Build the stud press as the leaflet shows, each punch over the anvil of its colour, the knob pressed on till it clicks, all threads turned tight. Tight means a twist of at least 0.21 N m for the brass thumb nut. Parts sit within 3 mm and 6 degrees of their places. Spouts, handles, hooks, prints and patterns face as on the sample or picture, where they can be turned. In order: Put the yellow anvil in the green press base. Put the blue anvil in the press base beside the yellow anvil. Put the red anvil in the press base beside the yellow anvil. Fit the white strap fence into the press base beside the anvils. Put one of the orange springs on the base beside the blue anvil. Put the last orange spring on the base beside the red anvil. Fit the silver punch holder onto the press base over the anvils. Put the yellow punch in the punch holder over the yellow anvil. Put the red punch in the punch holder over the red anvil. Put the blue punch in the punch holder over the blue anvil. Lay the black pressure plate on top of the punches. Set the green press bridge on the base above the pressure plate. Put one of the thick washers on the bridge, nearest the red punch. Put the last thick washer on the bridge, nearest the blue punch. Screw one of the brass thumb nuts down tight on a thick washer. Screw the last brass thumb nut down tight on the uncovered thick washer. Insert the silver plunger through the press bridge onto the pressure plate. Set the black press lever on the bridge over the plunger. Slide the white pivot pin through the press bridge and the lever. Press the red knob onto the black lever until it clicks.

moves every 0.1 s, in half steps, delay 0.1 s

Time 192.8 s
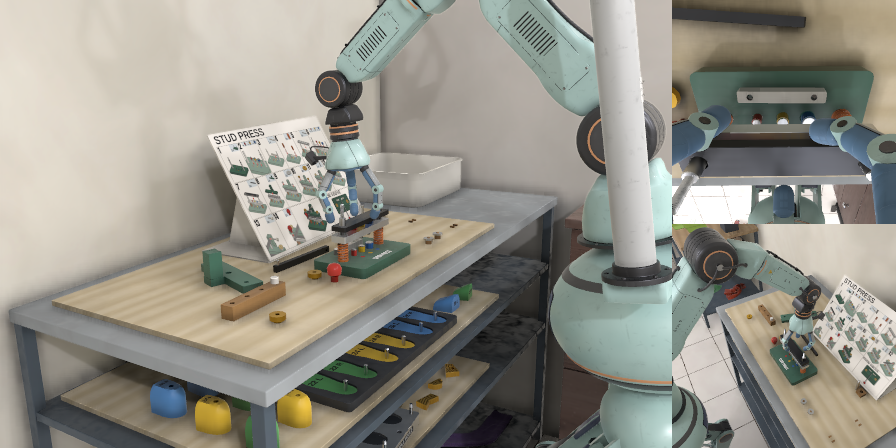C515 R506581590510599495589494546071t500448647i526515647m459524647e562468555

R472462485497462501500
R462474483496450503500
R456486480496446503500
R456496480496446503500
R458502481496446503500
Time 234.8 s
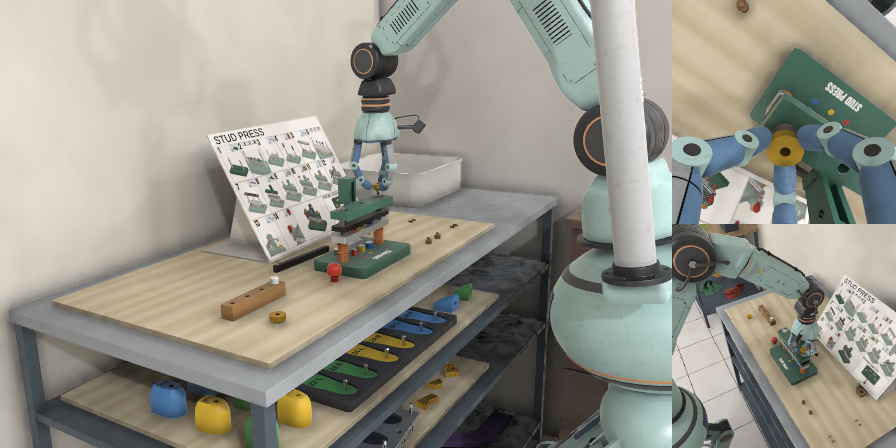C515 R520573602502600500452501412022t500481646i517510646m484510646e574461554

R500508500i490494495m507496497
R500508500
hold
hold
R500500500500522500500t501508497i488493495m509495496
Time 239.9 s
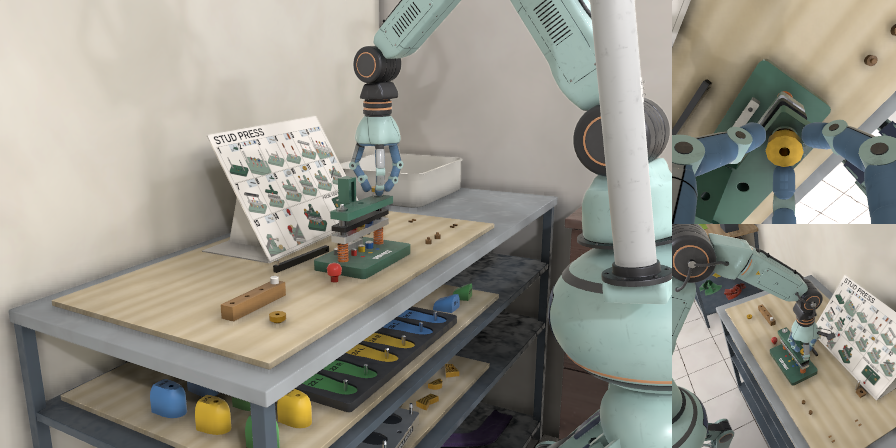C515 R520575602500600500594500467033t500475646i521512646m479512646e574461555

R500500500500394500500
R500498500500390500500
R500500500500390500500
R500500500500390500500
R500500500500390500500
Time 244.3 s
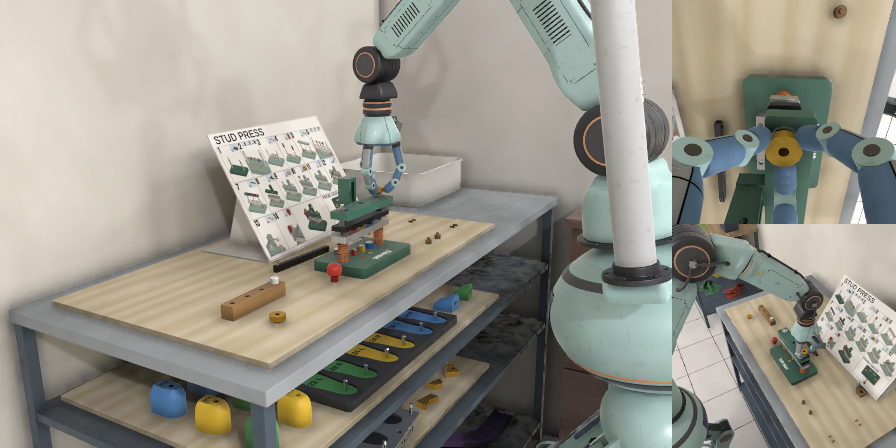C515 R520575602500600500522500402022t500481646i517509646m484510646e574461555

R500500500500602500500t500508496i490495495m510493495
R500500500500602500500t500509496i489494495m511492494
R500498500500602500500t500510495i488493494m512491493
R500498500500604500500
R502498501500604500500
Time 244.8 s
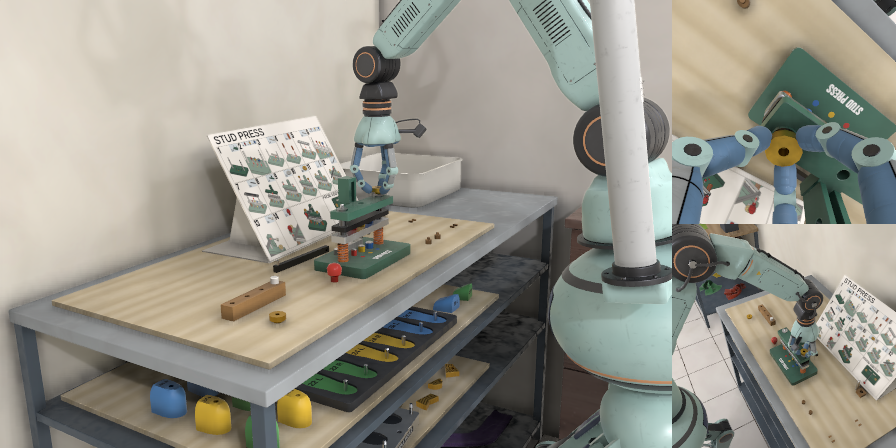C515 R520575602500600500431500428022t500481646i517509646m484510646e574461555

R502498501500602500500
R500498500500602500500
R500498500500604500500
R501498498499604502500
R501498498499604502500
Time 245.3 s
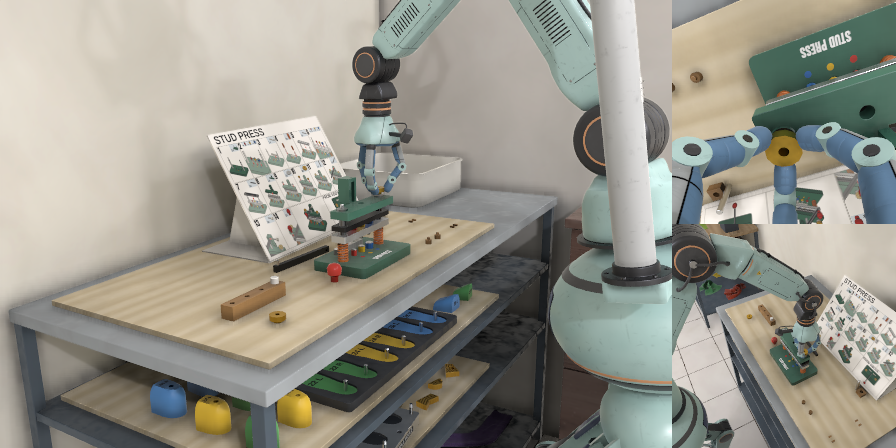C515 R520575602500600500401500516022t500481646i516509646m484510646e574461555

R500498500500602500500
R500498500498604499500
R501498498500602500500
R501498498500604500500
R501498498500604500500
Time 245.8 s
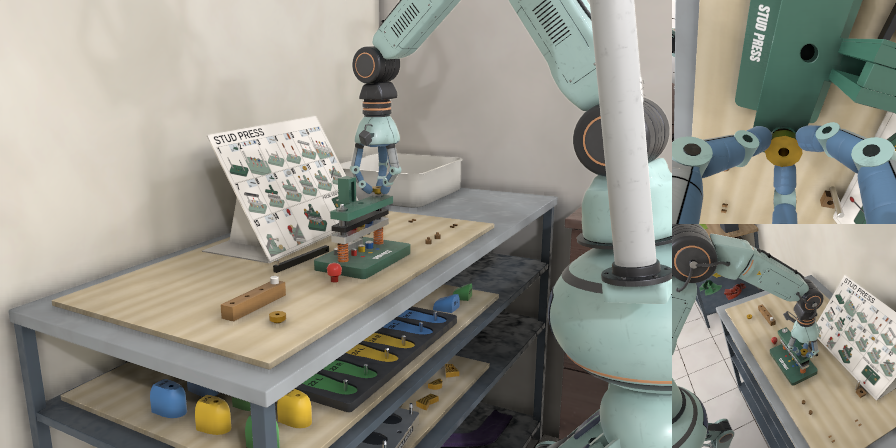C515 R520575602501600500458500591022t500481646i516509646m484510646e574461555

R500498500500602500500
R500498500499602502500m511490494
R500498500499602502500
R501498498500604500500
R501498498500604500500
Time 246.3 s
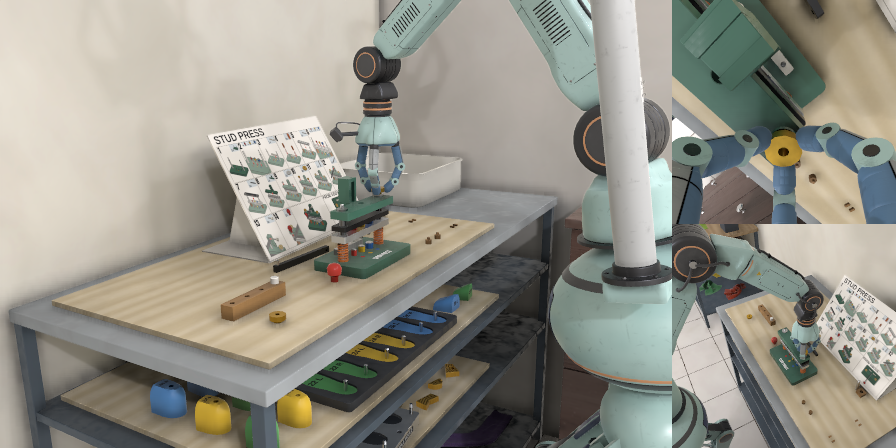C515 R520575602500600500543500590022t500481646i516509646m484510646e574461555

R498498499500604500500
R498498499500604500500
R500498500500602500500
R500498500500604500500
R500498500500604500500
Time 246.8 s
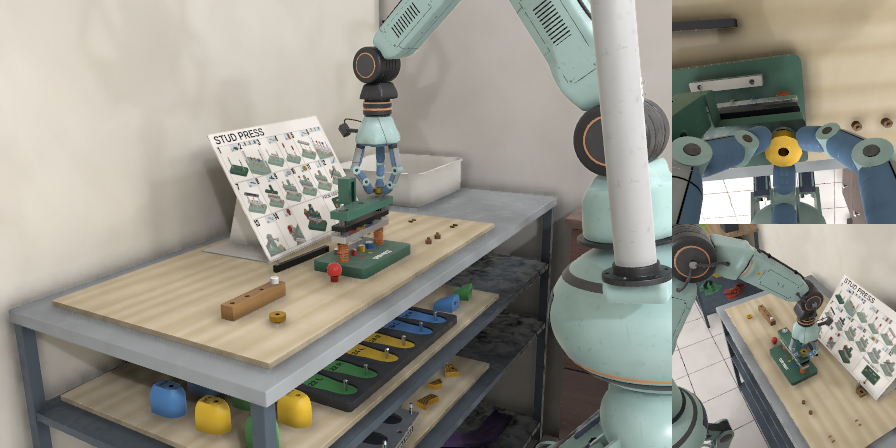C515 R520575602501600500600499504022t500481646i516509646m484510646e574461555

R500498500500604500500
R500498500500596500500
R500498500500560500500
hold
hold
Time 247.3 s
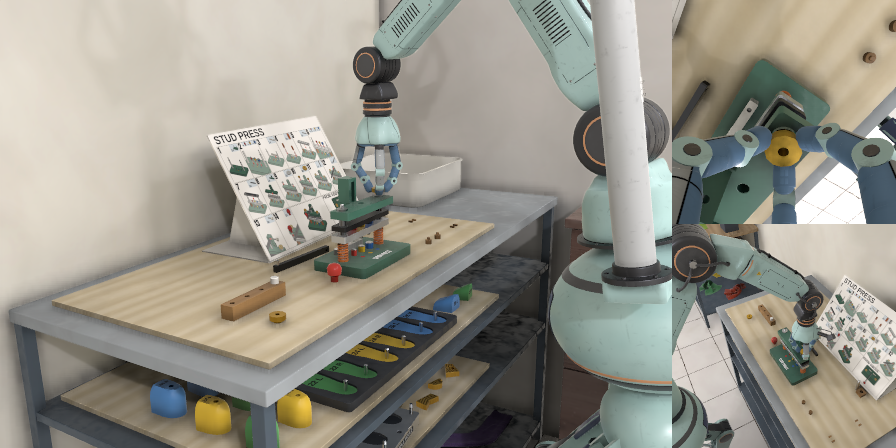C515 R520575602501600500587499451023t500480646i517510646m483510646e574461555

R500498500500500500500
Rt500507497i491495496m509493495
Rt500503499i497498499m503498499
Rt500499500i501501500m499501500
Rt500497500i503502500m497502500
R500498500t500497500
hold
Ri502501500m498501500
Rt500499500m498501500
Rt500499500
R500502500t500499500
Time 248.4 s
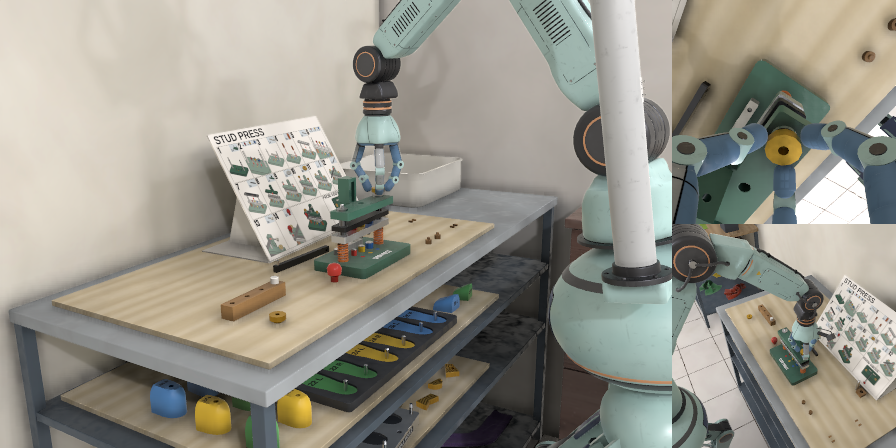C515 R520574602501600500587499451032t500477646i520512646m480512646e574461555

R497502501500492500500t500499500i501500500m499500500
R497502501500456500500
R500502500500418500500
R500500500502402501500
R500500500502400501500
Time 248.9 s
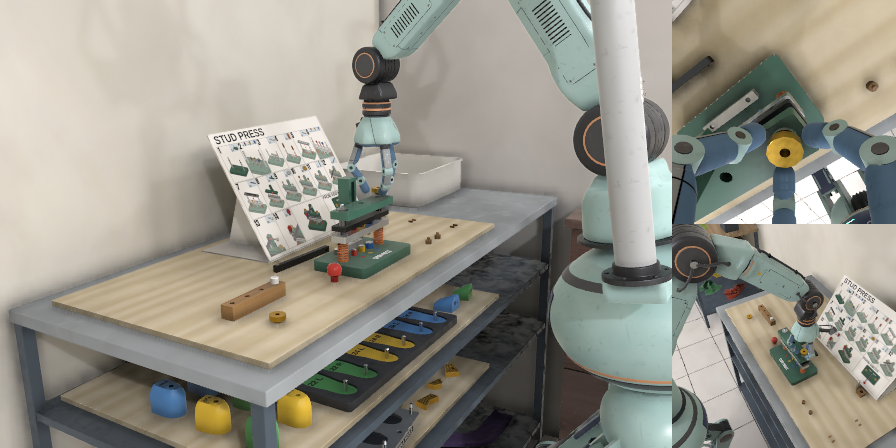C515 R520575602500600500600500500033t500476646i521512646m479512646e574461555

R500500500500396500500
R500500500500396500500
R500500500500396500500
R500500500501398498500
R500500500501398498500
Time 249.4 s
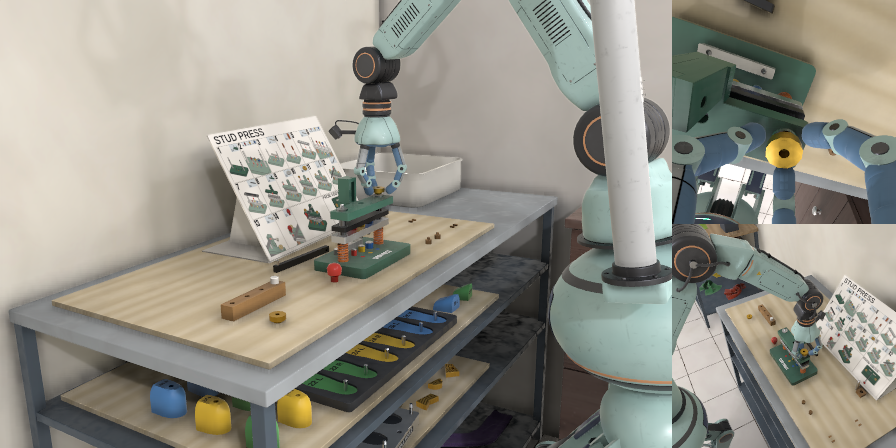C515 R520575602501600500547499588033t500476646i521512646m479512646e574461555

R500500500500396500500
R500500500500396500500
R500500500500398500500
R500500500500398500500
R500500500500396500500
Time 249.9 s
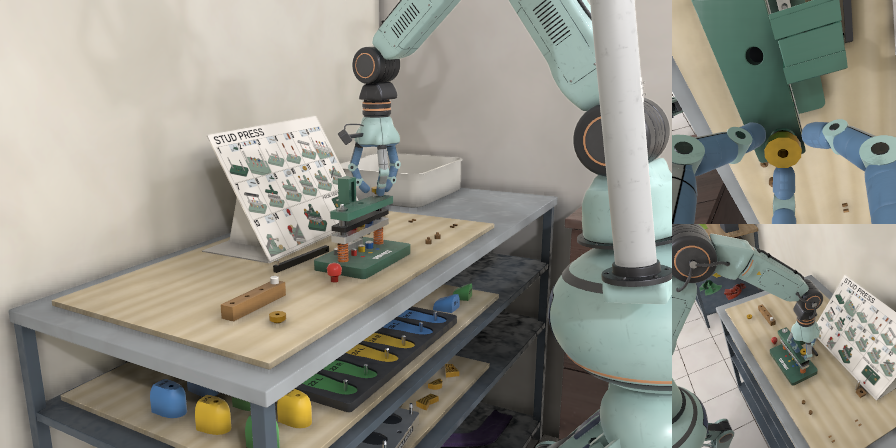C515 R520575602500600500462500593033t500476646i521512646m479512646e574461555

R500500500500396500500
R500500500501398498500
R500500500501398498500
R500500500500396500500
R500500500500398500500
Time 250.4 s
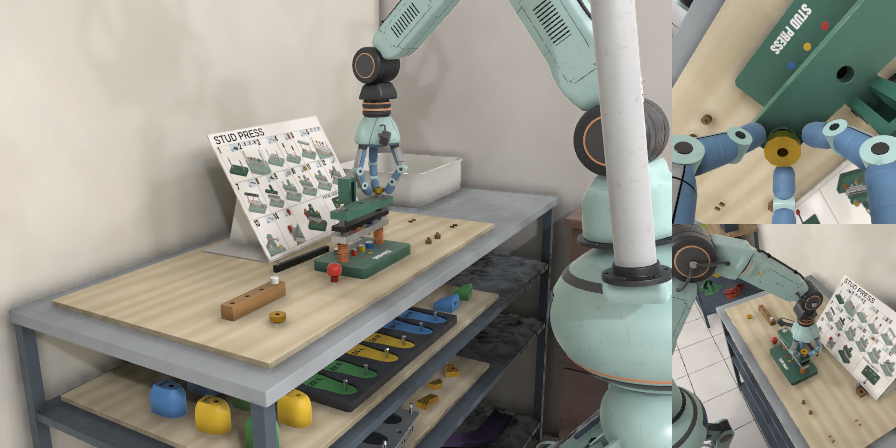C515 R520575602500600500402500520033t500476646i521512646m479512646e574461555

R500500500500398500500
R500500500501396498500
R500500500501396498500
R500500500500398500500
R500500500500396500500
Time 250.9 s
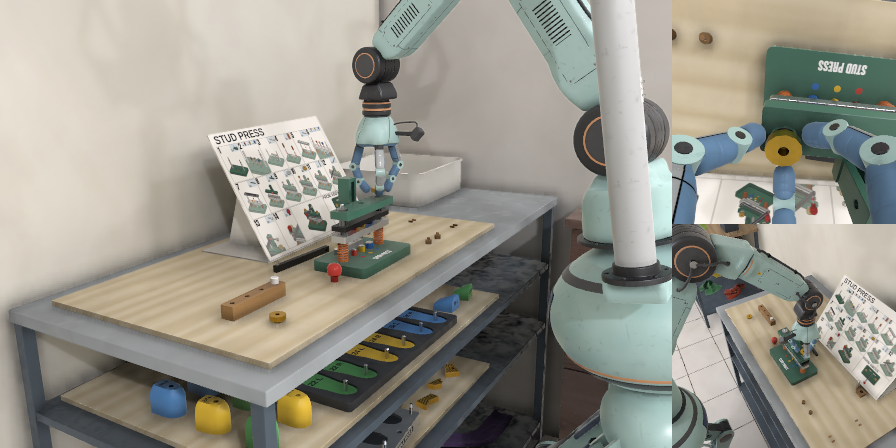C515 R520575602500600500428500431033t500476646i521512646m479512646e574461555

R500500500500396500500
R500500500500396500500
R500500500500396500500
R500500500501398498500
R500500500501396498500
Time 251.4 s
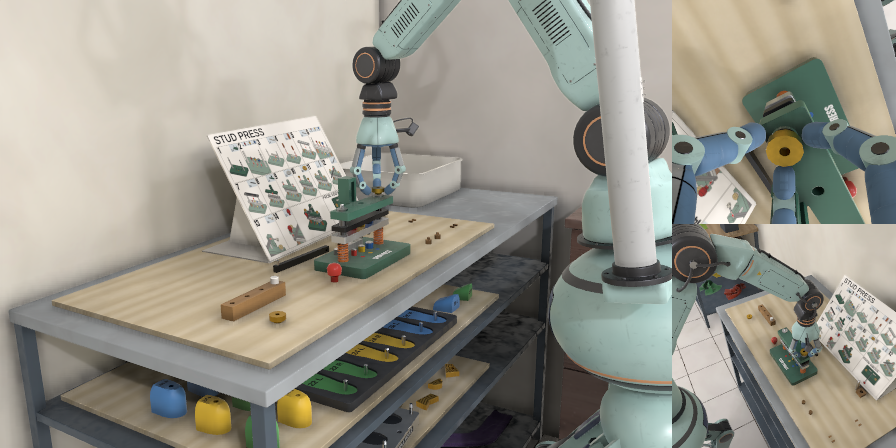C515 R520575602501600500518500402033t500476646i521512646m479512646e573461555

R500500500500404500500
R500500500500440500500
hold
hold
hold
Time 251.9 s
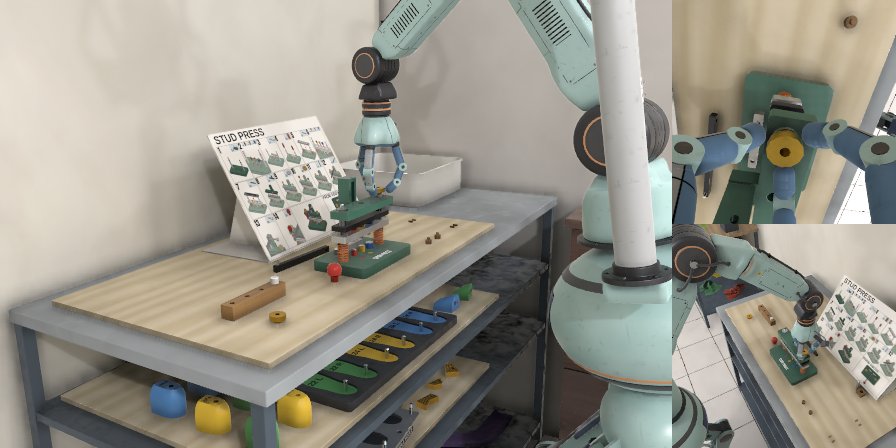C515 R520575602501600500559500420033t500476646i521512646m479512646e573461555

Rt500504500i497498500m504498500
hold
Rt500504500i496498500m504498500
Rt500504500i496498500m504498500
Rt500502500i499500500m504498500
Rt500501500m500499500
Rt500504498i494497497m505497497
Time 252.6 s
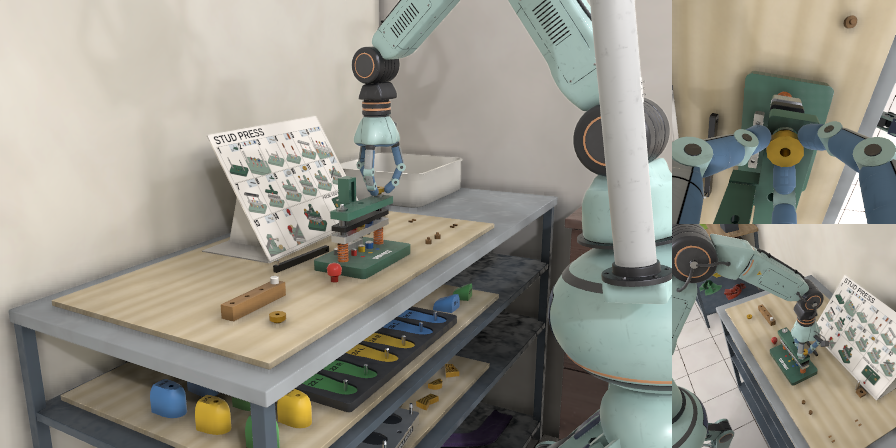C515 R520575602501600500559500419023t500481646i518510646m484509646e573461555

Rt500508497i490494495m509494495
hold
Rt500507497m509495496
R500498500500524500500
R500498500500568500500
R500500500499600502500
R501500498499610502500t500507497i489496496m508494496
R501498498500610500500t500508496i488496495m509493495
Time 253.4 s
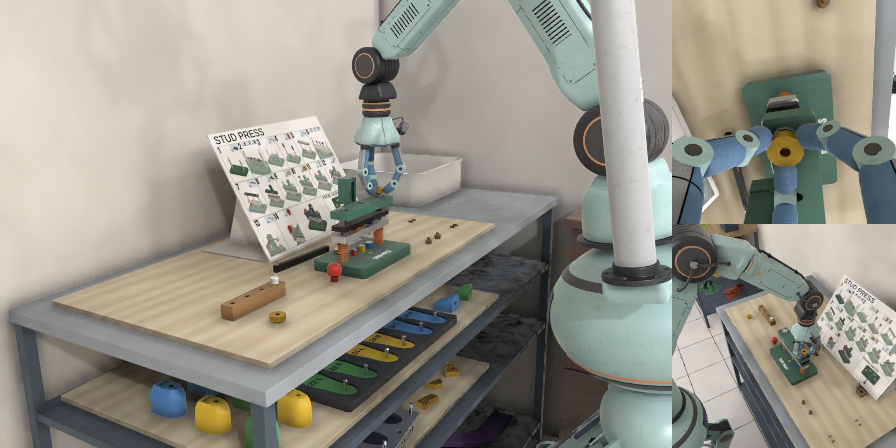C515 R520575602500600500498500400022t500481646i518508646m484510646e574461555

R500498500500610500500t500510496i486495494m511492494
R500498500500612500500t500510495
R500498500500612500500
R498498499500610500500
R498498499500610500500
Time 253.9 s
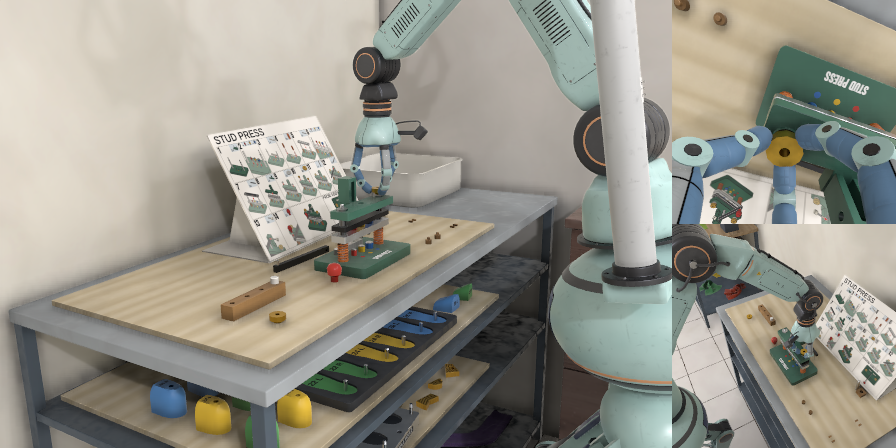C515 R520575602501600500418501442022t500481646i517508646m484510646e574461555

R498498499500610500500
R498498499499610502500
R500498500499610502500
R500498500500610500500
R498498499500610500500
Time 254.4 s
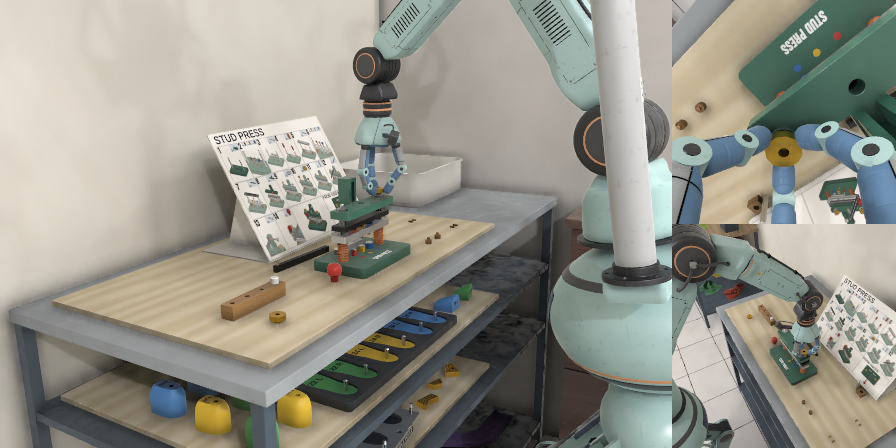C515 R520575602501600500414501551022t500481646i517508646m484509646e574461555

R500498500500610500500i487496494m512492493
R500498500500612500500
R500498500500612500500
R500498500500610500500
R500498500500610500500
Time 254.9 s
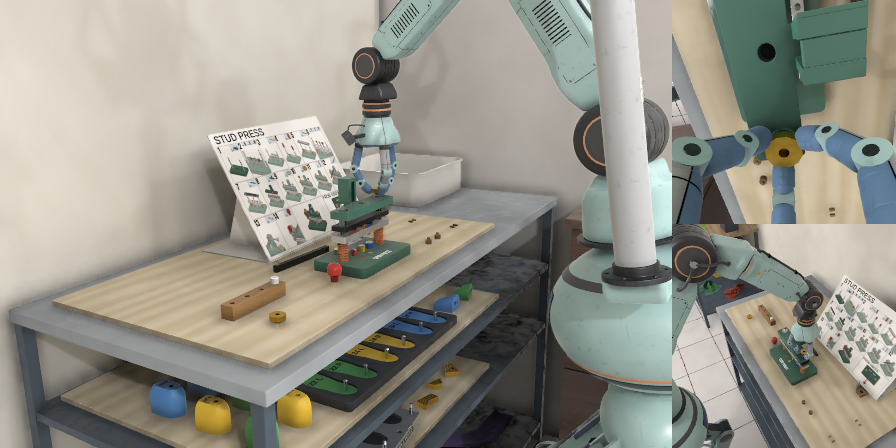C515 R520575602501600500501500600022t500481646i517509646m484509646e573461555

R500498500500610500500
R500498500502610501500
R500498500502612501500
R500498500499610502500
R500498500499610502500
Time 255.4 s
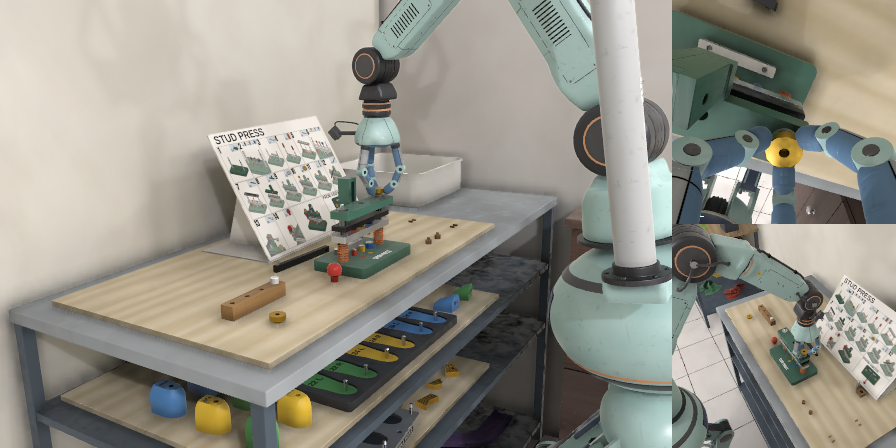C515 R520575602501600500581499558022t500481646i517509646m484509646e573461555

R500498500500612500500
R500498500500612500500
R500498500500610500500
R500498500500586500500
R500498500500540500500
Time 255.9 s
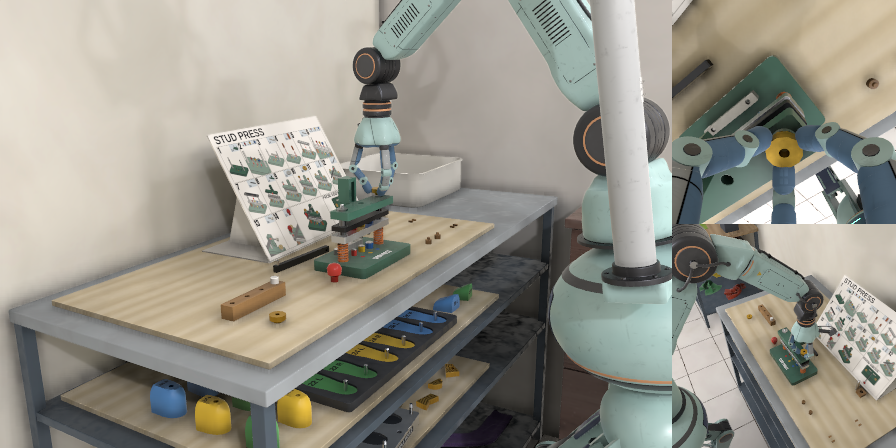C515 R520575602500600500592500461022t500481646i517509646m484509646e573461555

R500496500500510500500
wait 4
R498494499
Rt500506498i491499497m509494496
Ri490498496m510493495
Rt500508497i489497495m511492494
R501496498
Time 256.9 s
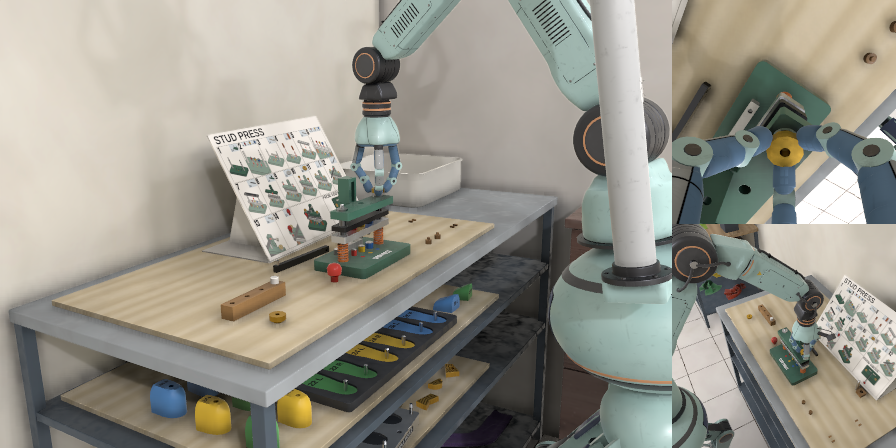C515 R520575602500600500588500452023t500481646i517510646m483510647e574461555

Rt500506497i491497496m509494495
Rt500502499i497499499m503498499
Rt500499500i501501500m499501500
Rt500497500i503502500m497502500
Rt500496500i503502500m496502500
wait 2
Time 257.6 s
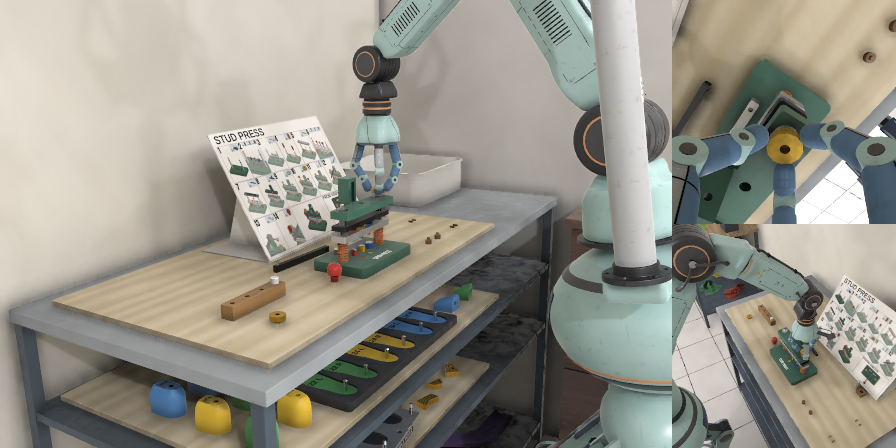C515 R520574602500600500588500452031t500477646i521512647m479512647e574461555

Rt500499500
Rt500499500
hold
R500502500500492500500
R500502500500454500500
R500500500500414500500
R500500500500394500500
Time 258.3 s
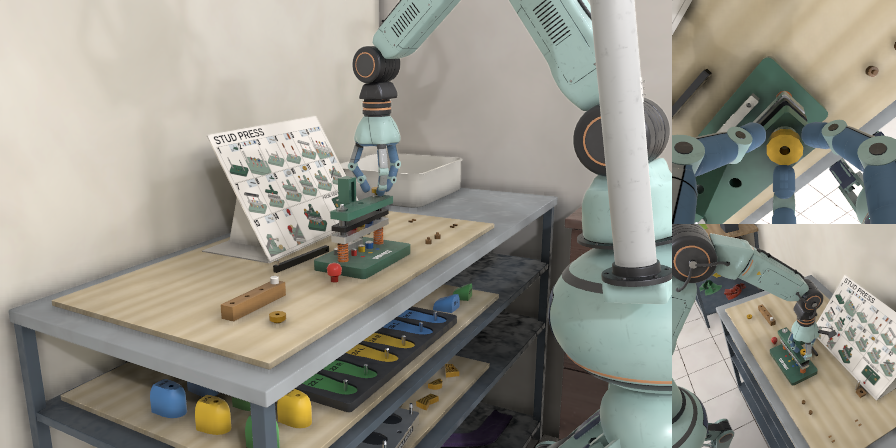C515 R520575602500600500600500494033t500476646i521512647m479512647e574461555

R500500500500388500500
R500500500500390500500
R500500500500392500500
R500500500500392500500
R500500500500388500500
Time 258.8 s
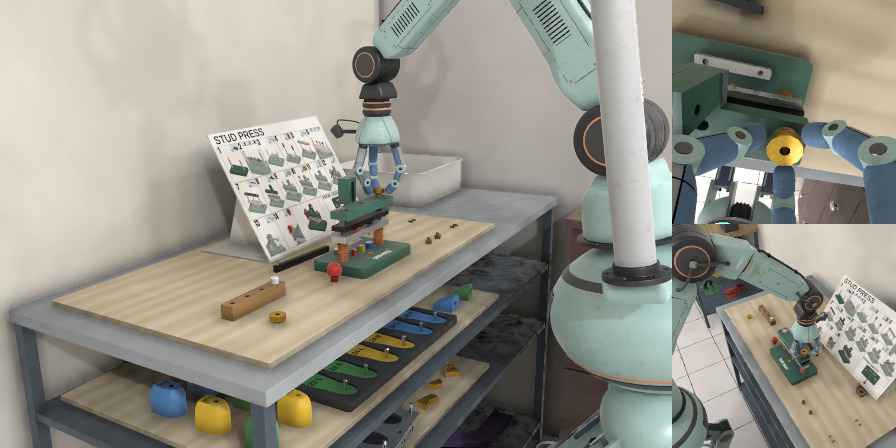C515 R520575602501600500555500583033t500476646i521512647m479512647e574461555

R500500500500390500500
R500500500500390500500
R500500500500390500500
R500500500500390500500
R500500500500390500500
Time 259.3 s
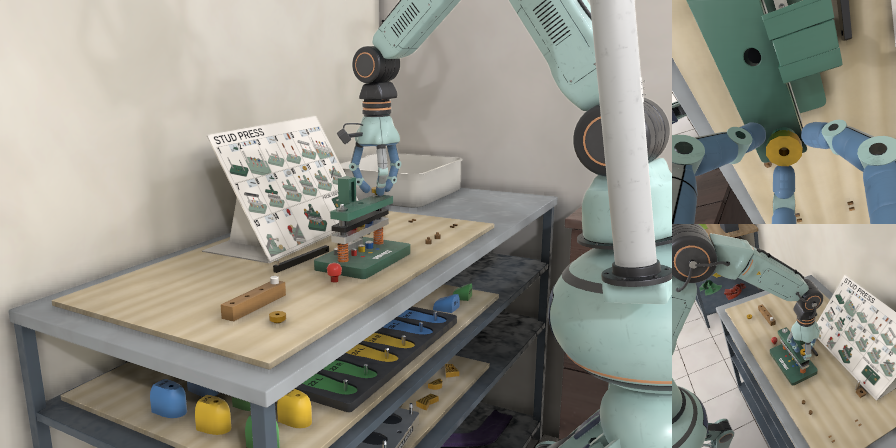C515 R520575602500600500456500590033t500476646i521512647m479512647e574461555

R500500500500390500500
R500500500500390500500
R500500500500390500500
R500500500500390500500
R500500500500390500500
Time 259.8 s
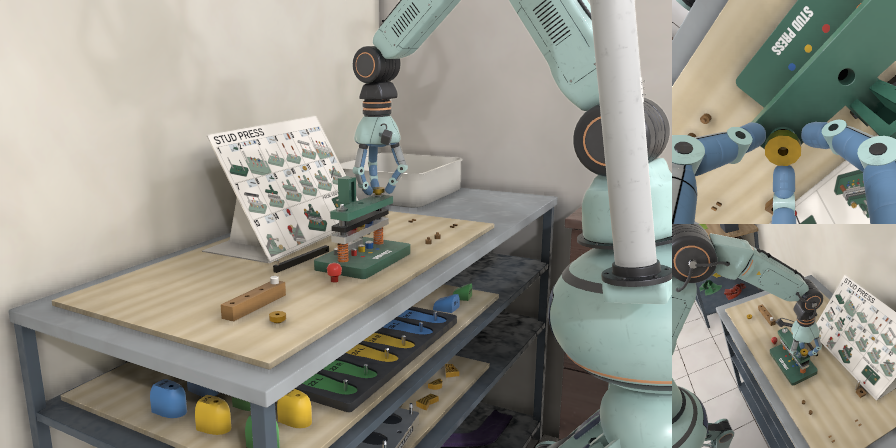C515 R520575602500600500401500516033t500476646i521512647m479512647e574461555

R500500500500392500500
R500500500500392500500
R500500500500390500500
R500500500500388500500
R500500500502390501500
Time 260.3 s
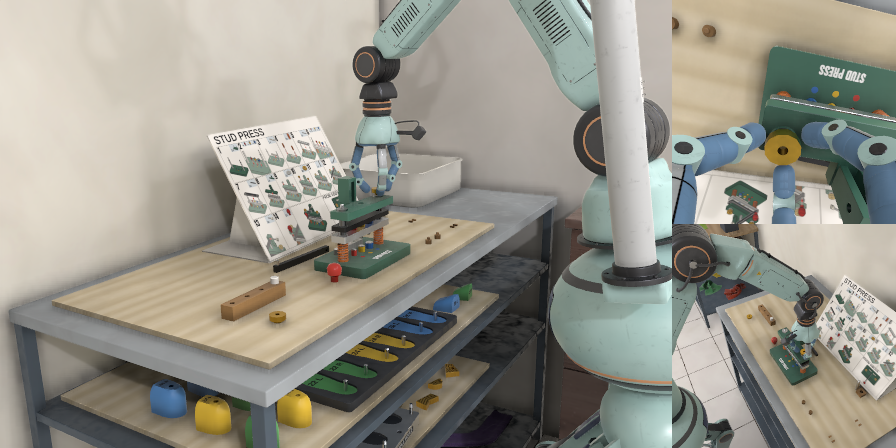C515 R520575602500600499436500423033t500476646i521512647m479512647e574461555

R500500500502392501500
R500500500500390500500
R500500500500390500500
R500500500500388500500
R500500500502396501500
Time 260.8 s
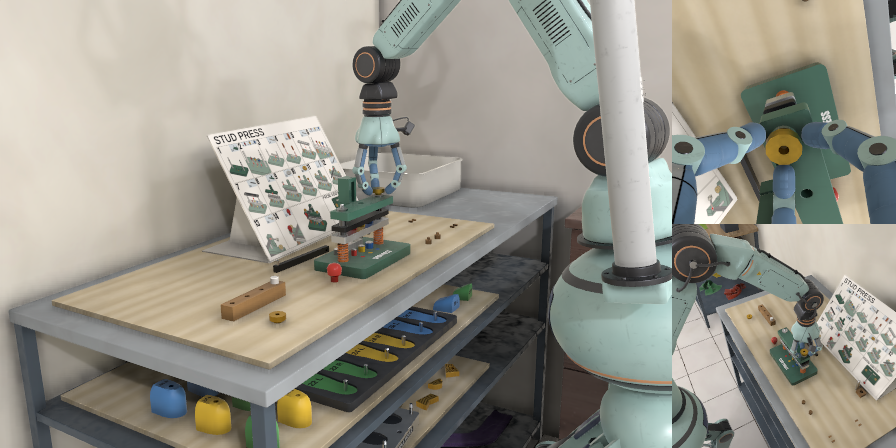C515 R520575602500600499535499406033t500476646i521512647m479512647e574461555

R500500500502438501500
R500500500500478500500
hold
R500500500500500500500
Rt500504500i495497500m505497500
hold
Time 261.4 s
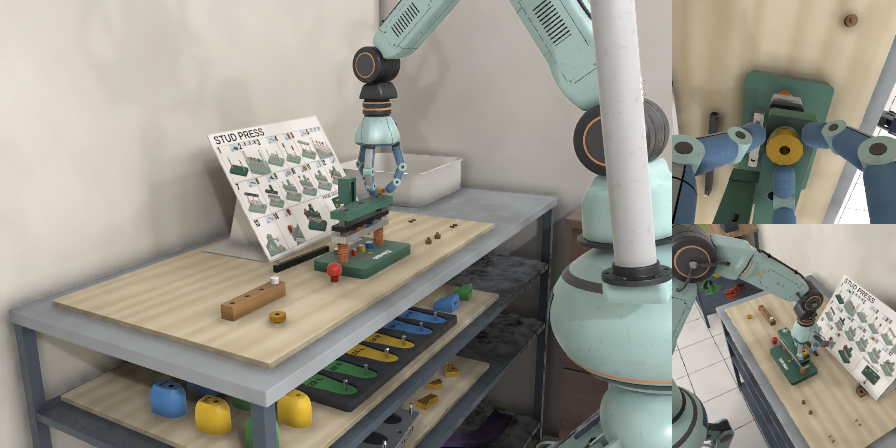C515 R520575602500600500559500420031t500476646i520512647m480512647e574461555

R502500501t500504501i495497500m505497500
Rt500504500i499500499m505497499
R500502500500508500500t500501500i498499499m502499499
R500502500500544500500t500506497i491495496m510495495
R500502500500582500500t500511495i484491492m516491492
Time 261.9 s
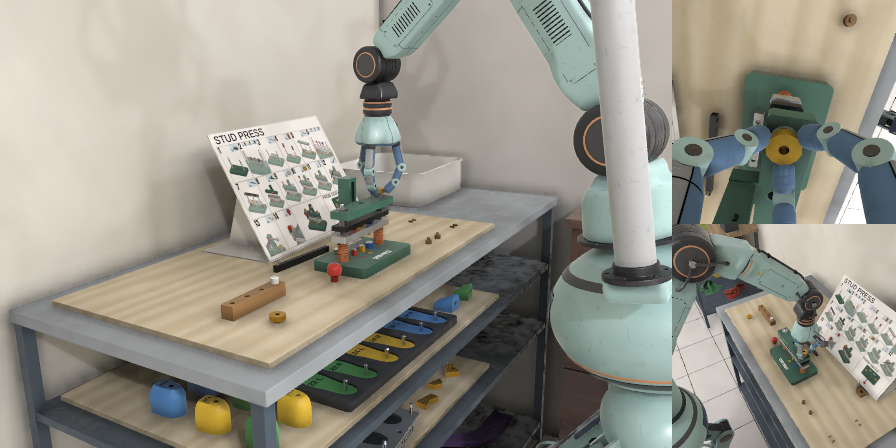C515 R520575602500600500554500416024t500480647i518510647m483510647e574461555

R502500501500598500500t500513493i481490490m518489490
R502500501498602499500t500514493i480489489m519488489
R502500501498604499500t500515493
R502500501500604500500m520489488
R500498500501602498500t500514493
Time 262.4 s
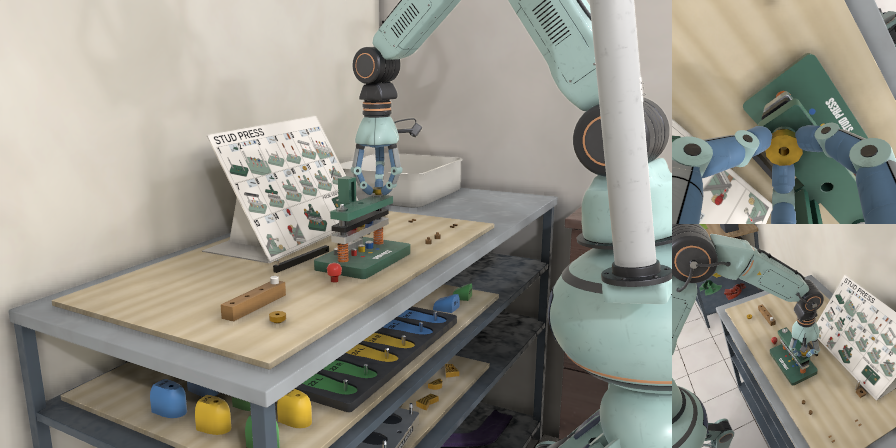C515 R520575602500600500464500407021t500481646i516509646m484509646e574461555

R500498500500604500500
R500500500500604500500
R503498499500604500500
R501498498500604500500
R501500498500602500500
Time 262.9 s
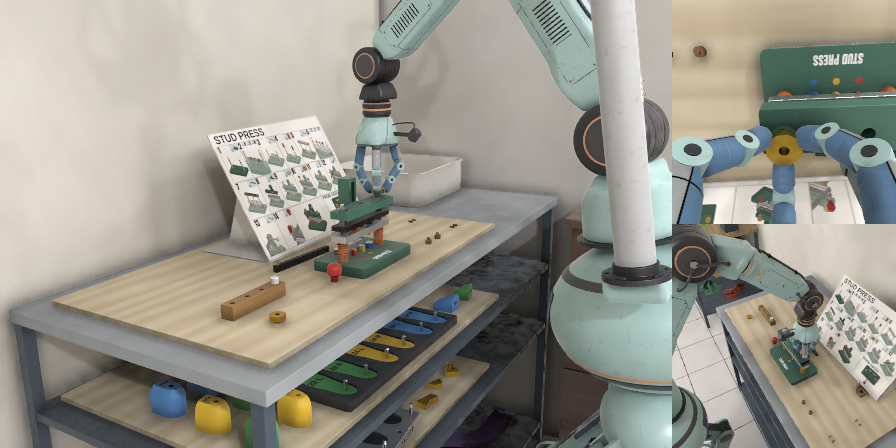C515 R520575602501600500401501487021t500481646i516509646m484509646e574461555

R501498498500604500500
R500498500500604500500
R500498500500604500500
R501498498500602500500
R500498500500602500500
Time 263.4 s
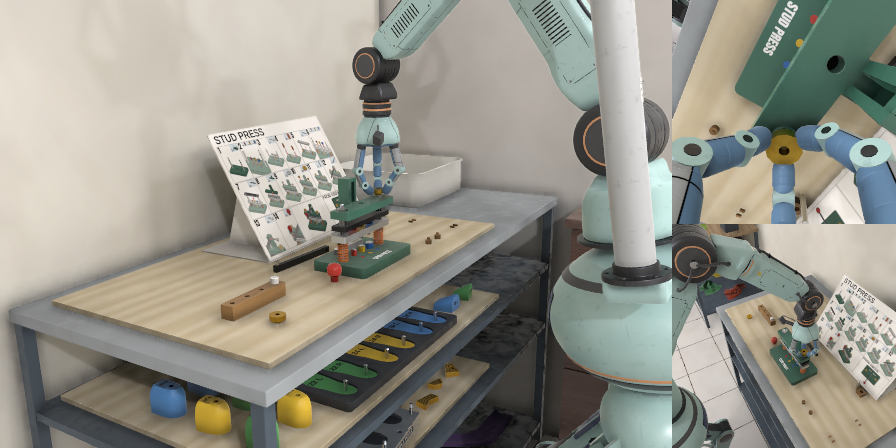C515 R520575602501600500427501568021t500481646i516509646m484509646e573461555

R498498499500604500500
R498498499500604500500
R498498499500602500500
R498498499500602500500
R498498499502602501500
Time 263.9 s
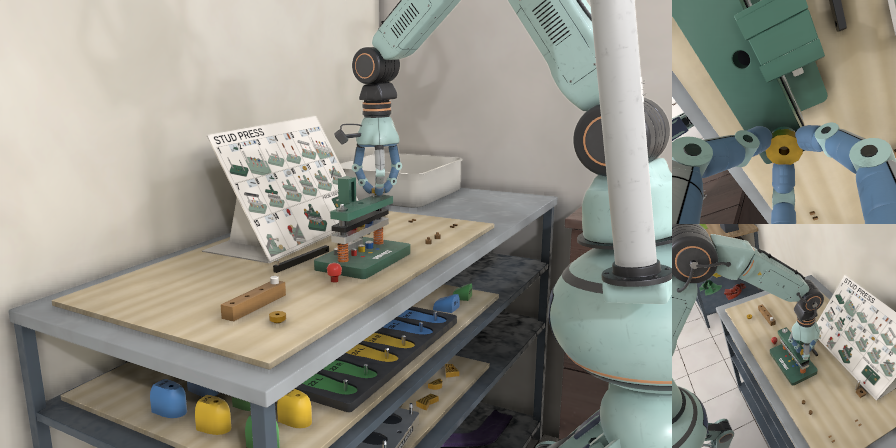C515 R520575602501600499525500597021t500481646i516509646m484509646e573461555

R500498500502604501500
R500498500500604500500
R497498501500604500500i480489488m520490489
R499498502500604500500
R499498502502604501500
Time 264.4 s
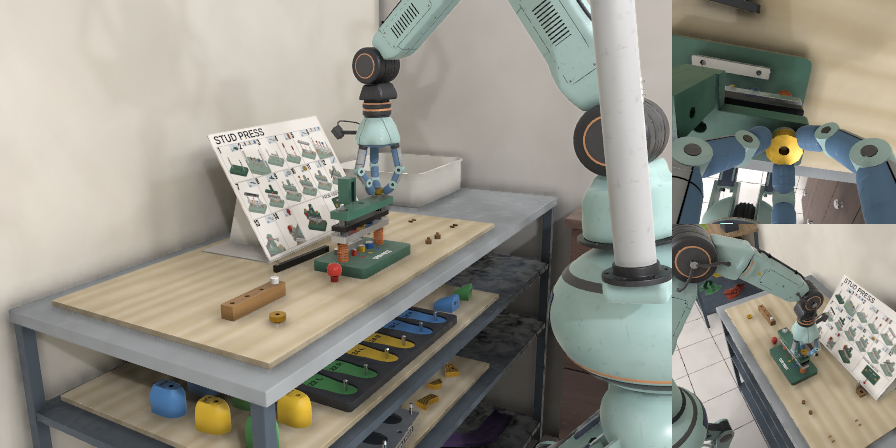C515 R520575602501600500594499534021t500481646i516509646m484509646e573461555

R499498502502604501500
R499498502500602500500
R499498502500596500500
R499498502500560500500
R502498501500522500500
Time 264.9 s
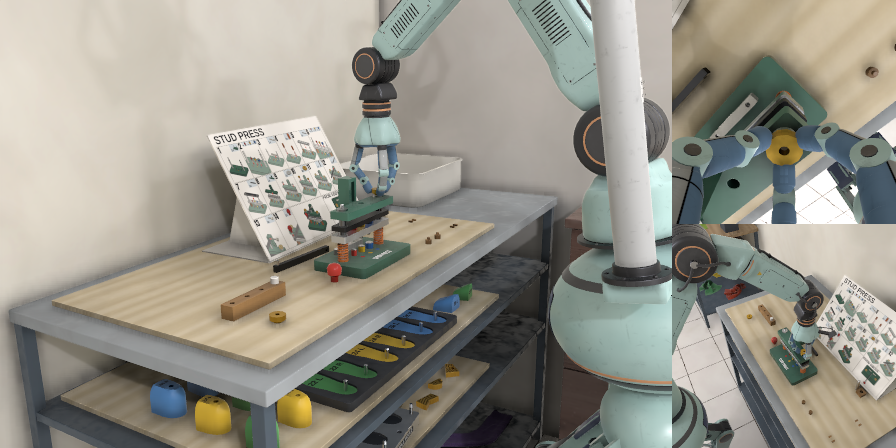C515 R520575602501600500588499452021t500481646i516509646m484509646e573461555

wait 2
Rt500511495i484492492m515492492
Rt500504499i494497498m505497498
Rt500499500i501500500m499501500
Rt500497500i503502500m497502500
Rt500496499i504502499m497502499
hold
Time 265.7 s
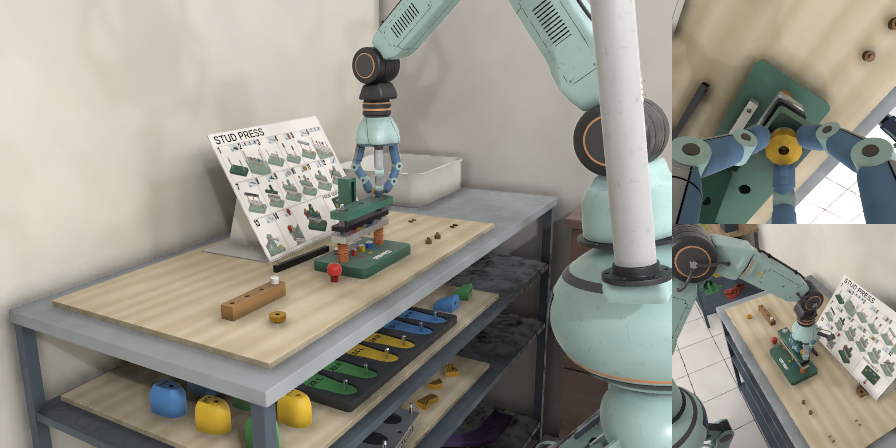C515 R520575602501600500587499451028t500478646i519510647m481511647e573461555

R500500500t500499500i502501500m499501500
Ri501501500m498501500
Rt500500501
Rt500499500i501501500
R500502500500494500500t500499500
R500502500500456500500t500499500
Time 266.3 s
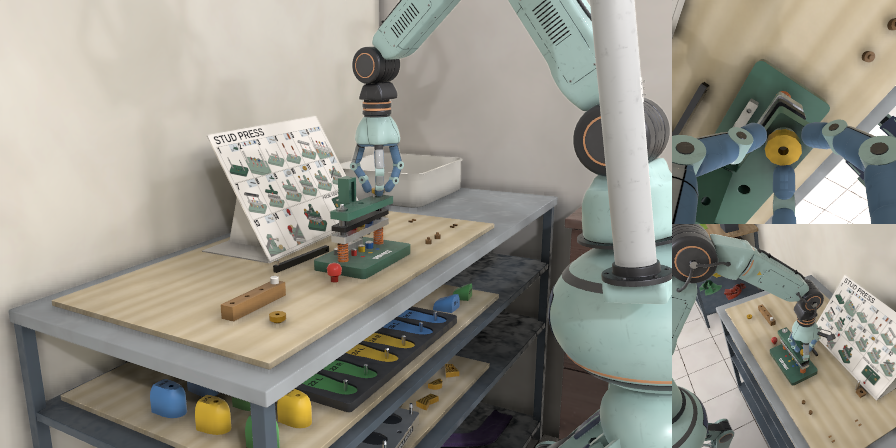C515 R520575602501600500588499452033t500476646i521512646m479512646e573461555

R500500500500414500500
R500500500500396500500
R500500500500394500500
R500500500500392500500
R500500500500394500500
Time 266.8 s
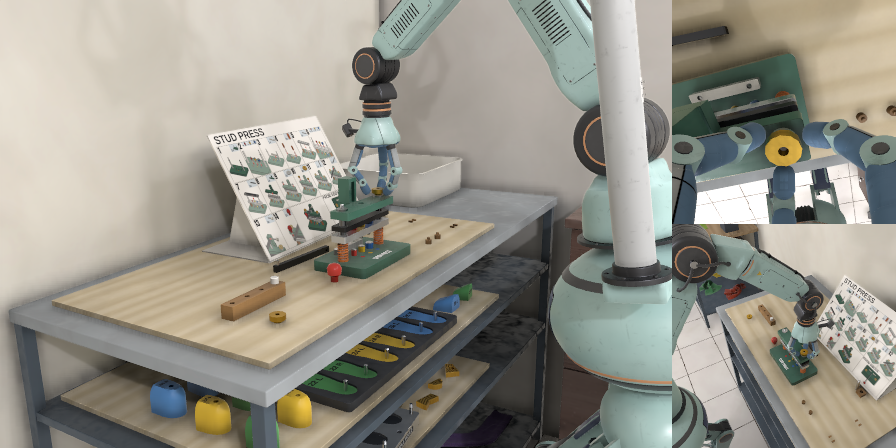C515 R520575602501600500586499550033t500476646i522512646m479512646e573461555

R500500500500394500500
R500500500500394500500
R500500500500392500500
R500500500498394499500
R500500500498396499500
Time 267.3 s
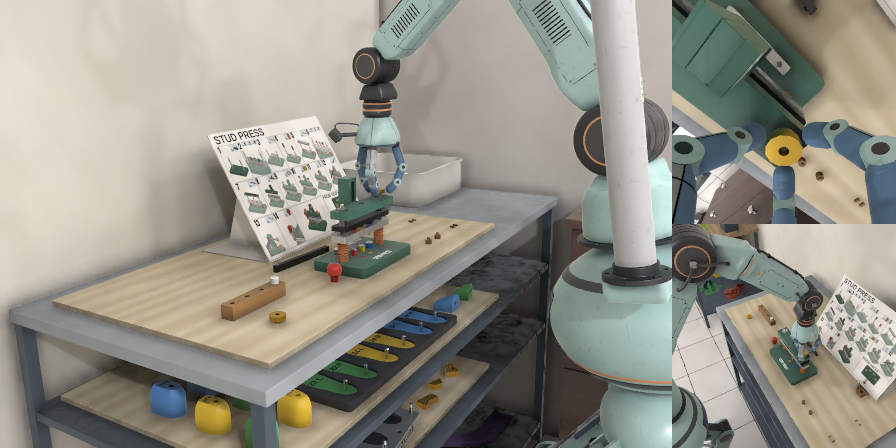C515 R520575602501600500504500600033t500476646i522512646m479512646e573461555

R500500500500394500500
R500500500500392500500
R500500500500394500500
R500500500500394500500
R500500500500394500500
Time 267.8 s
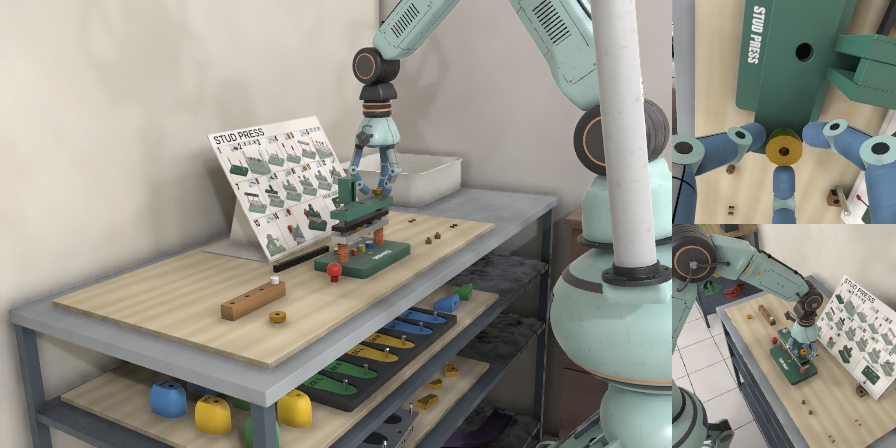C515 R520575602501600500417500556033t500476646i522512646m479512646e574461555

R500500500500394500500
R500500500500392500500
R500500500500394500500
R500500500500394500500
R500500500500394500500
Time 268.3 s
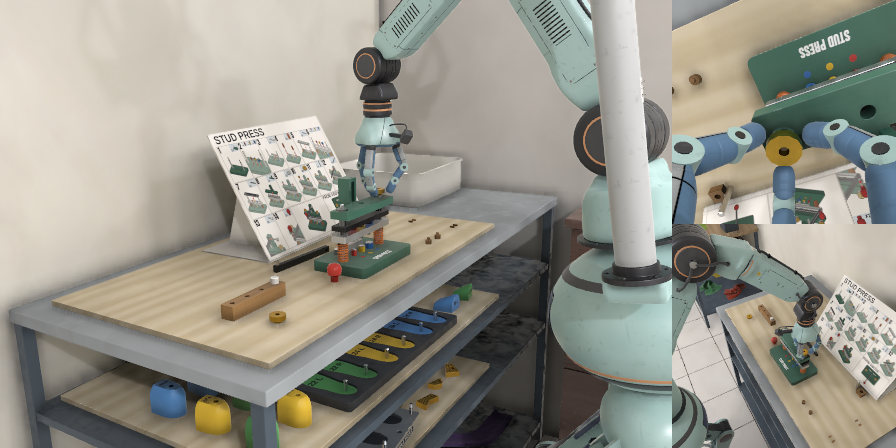C515 R520575602500600500409500459033t500476646i522512646m479512646e574461555

R500500500501392498500
R500500500501394498500
R500500500500394500500
R500500500500394500500
R500500500500394500500
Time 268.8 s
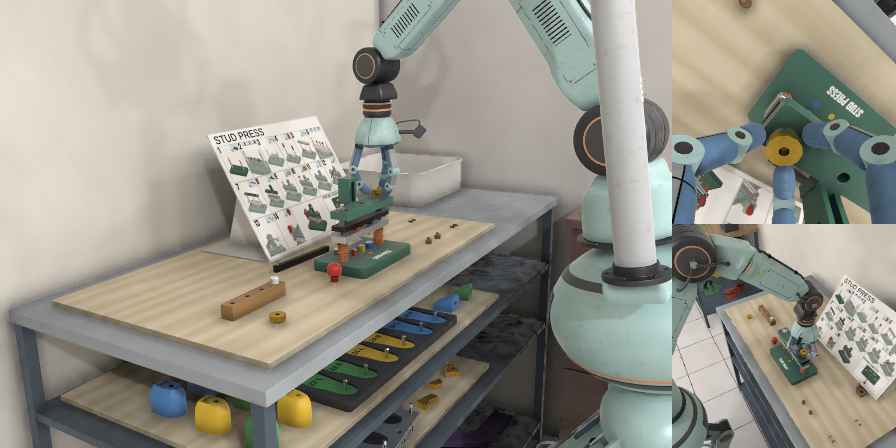C515 R520575602501600500486500401033t500476646i522512646m479512646e574461555

R500500500500392500500
R500500500500400500500
R500500500500440500500
R500500500500478500500
hold
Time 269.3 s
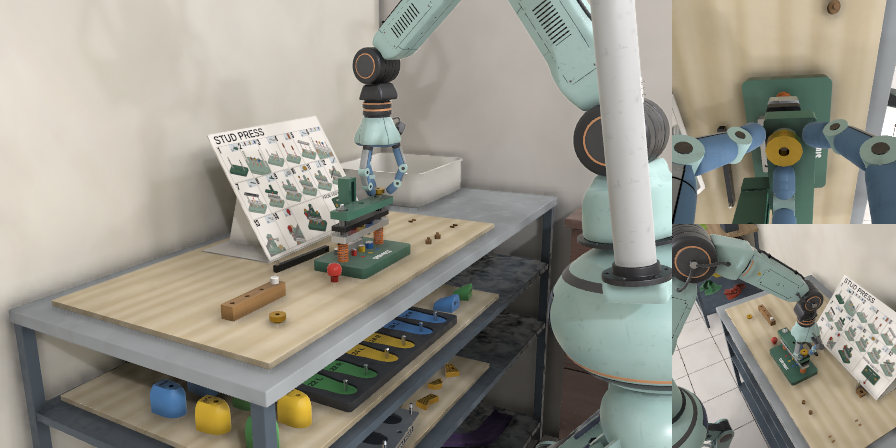C515 R520575602501600500542500409033t500476646i522512646m479512646e573461555

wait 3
R500502500
hold
R500502500
hold
hold
Rt500504500i496498500m504498500
hold
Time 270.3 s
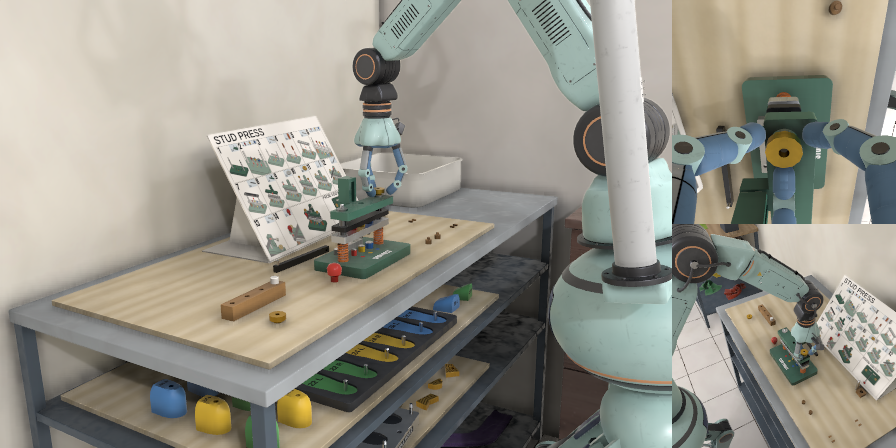C515 R520575602501600500542500409030t500477646i520512646m480511646e573461555

Rt500504500
Rt500504500i496498500m504498500
Rt500504500i496498500m499500500
Rt500499500i499500500m500499500
Rt500505497i493496496m508495496
Rt500510495i487492493m515492493
Rt500509496i489493494m513493494
Rt500510496i488493494m513492494
R500500500500506500500
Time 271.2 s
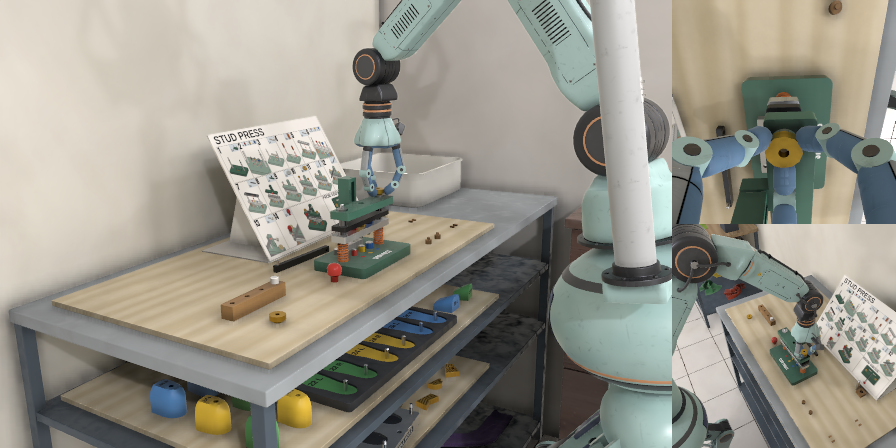C515 R520576602501600500542500409022t500481646i516510646m483510646e573461555

R500500500500536500500
R500500500500568500500m513492493
R500500500500582500500
R500500500500586500500
R502500501500586500500
